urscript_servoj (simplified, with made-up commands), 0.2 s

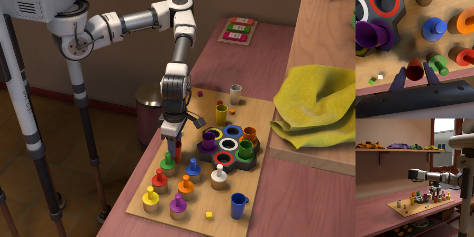R joints -48 94 98 128 92 81 100, 604 -100 65, 0 0 -100, 0 -100 0, 45. Torso joints 663. Base. Camera 895 -938 888, -25 74 -62, 95 32 0
servoj([-0.8359, 1.6490, 1.7129, 2.2357, 1.6007, 1.4137, 1.7427])
rq_move(152)
set_torso([0.663])
set_base([0.000, 0.000, 0.0000])

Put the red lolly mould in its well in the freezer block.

servoj([-0.8358, 1.6495, 1.7113, 2.2354, 1.5993, 1.4142, 1.7430])
rq_move(159)
